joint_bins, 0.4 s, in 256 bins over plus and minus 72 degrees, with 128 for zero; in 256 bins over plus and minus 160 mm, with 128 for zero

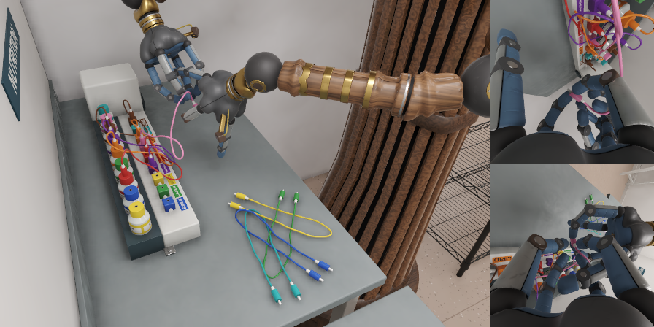R joints 76 35 -92 94 75 -89 -40, 542 -202 1086, -16 63 -76, 56 69 45, 27, tips 0 -24 179, 24 0 179, -1 23 179, -24 0 179. L joints 59 20 -109 97 41 -43 -119, 532 -175 1041, 25 -73 -64, 94 33 0, 7, tips 0 13 161, 128 0 172, 0 -13 161, -117 0 176. Torso joints 709. Base. Camera 861 629 1562, -40 -67 -63, -86 51 1

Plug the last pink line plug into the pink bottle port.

128 128 128 128 128 128 128 37 128 128 128 128 128 128 129 128 128 128 128 128 128 128 128 128 128 128 128 0 128 128 128 128 128 128 128 128 128 128 128 128 128 128 128 128
